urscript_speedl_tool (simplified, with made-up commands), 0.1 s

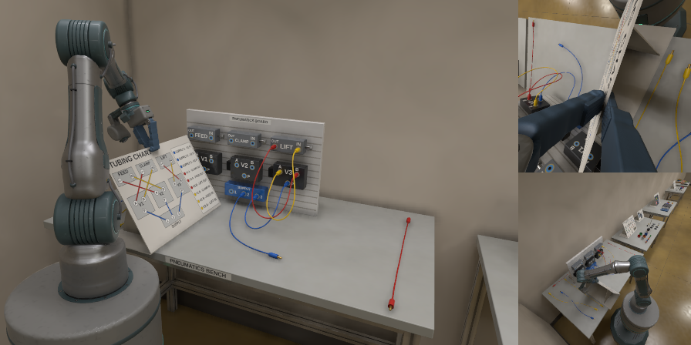R -347 346 1248, 46 87 -20, -79 50 35, 2. Base. Camera 593, 1 31 95, 100 -3 0

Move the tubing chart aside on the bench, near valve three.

speedl(in_tool([0.010, -0.024, -0.080, -0.01, 0.08, 0.11]), a=5)
rq_move(255)
set_base([0.000, 0.000, 0.00])
